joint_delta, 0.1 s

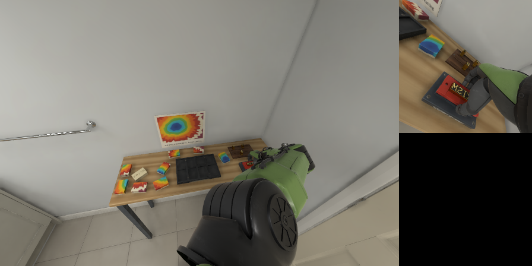R joints -50 62 44 12 99, 60 -746 49, -7 -4 -100, 64 -76 -1, 50, tips 15 13 125, 24 78 125, 6 78 125, -10 43 56. Torso joints 893. Base. Head -60 40. Camera 92 -73 797, 38 -66 -64, -86 -50 0

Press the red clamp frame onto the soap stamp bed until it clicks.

R499500502500501519t500491500i500511500m500511500r500498505
